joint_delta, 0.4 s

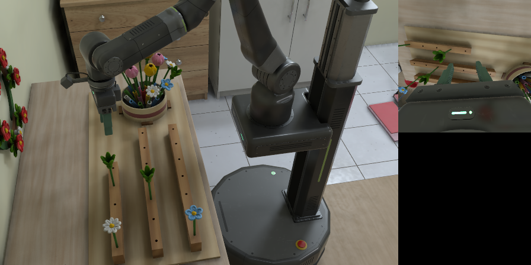R joints -23 36 68 6 70 11, 606 183 214, 6 13 -99, 19 -98 -11, 53. Torso joints 436. Base. Camera 505 1095 1030, -12 -71 -69, -98 17 0

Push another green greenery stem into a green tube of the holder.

R401513517416426588500 B500500500
